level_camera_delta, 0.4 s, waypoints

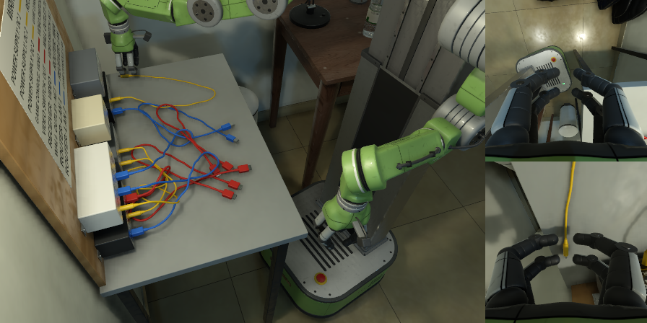R -371 806 1046, 0 100 0, 7 0 -100, 19, tips 18 -18 131, 18 18 131, -18 17 131, -18 -18 131. L 218 791 417, 0 100 0, -98 0 -20, 20, tips 18 18 147, 18 -18 147, -18 -18 147, -18 18 147. Base. Camera 841, 0 78 63, 100 0 0

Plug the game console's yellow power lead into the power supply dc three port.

R500541500500502500501t500500501i500500500m500501500r500500500 L500500500500500500501t500499500i500499501m500500500r500501500
